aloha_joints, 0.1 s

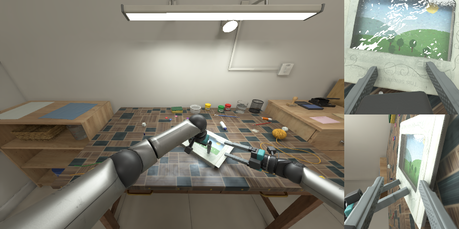R joints 18 61 -35 80 -25 37 -11, 497 -258 63, 67 70 -23, -16 -17 -97, 57. L joints 62 -6 -63 60 40 -75 25, 529 -137 37, 36 -23 -90, -53 -85 0, 80. Torso joints 145. Camera 100 1 480, 87 1 -50, 1 -100 0
[1.077, -0.101, -1.106, 1.046, 0.705, -1.310, 0.429, 1.00, 0.313, 1.068, -0.609, 1.402, -0.439, 0.654, -0.195, 0.72, 0.145]

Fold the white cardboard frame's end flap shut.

[1.075, -0.103, -1.107, 1.039, 0.706, -1.307, 0.426, 1.00, 0.296, 1.041, -0.599, 1.364, -0.434, 0.676, -0.232, 0.72, 0.145]
